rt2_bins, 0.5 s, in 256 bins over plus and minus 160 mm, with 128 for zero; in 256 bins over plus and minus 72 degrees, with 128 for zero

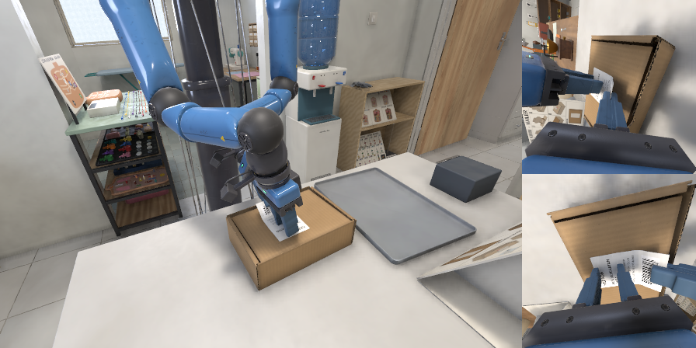R 515 -3 871, 0 21 -98, -100 -6 -1, 30. L 438 -7 880, 79 5 -61, -61 -4 -79, 0. Base. Camera 872 -197 1234, -80 32 -51, 40 91 -5

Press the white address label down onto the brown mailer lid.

0 128 128 128 128 128 128 173 127 128 128 128 128 128 214 128 128 128
